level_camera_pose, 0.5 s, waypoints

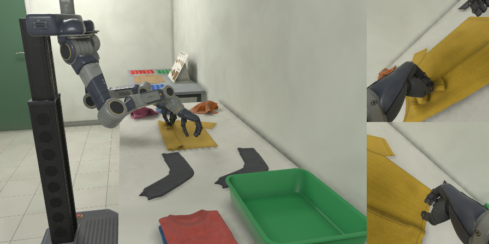R 31 517 1411, 4 100 -1, 99 -4 16, 23, tips 15 28 124, 21 66 125, 4 66 125, -13 66 122, -28 69 109. L -79 543 1648, 9 100 1, -99 9 -12, 0, tips 14 -37 126, 22 -49 125, 4 -49 126, -13 -48 122, -28 -50 109. Base. Camera 1377, 0 31 95, 100 1 0
R508629603504600499599496516023t500500500i500500500m500500500r500500500l500500500 L480636662509600501401509488000t500500500i500500500m500500500r500500500l500500500 B500500500

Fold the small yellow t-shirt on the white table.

Rt500499499m500501500 L482634662507600501401507490000t507453473i496524487m501510493r500501500l500502500
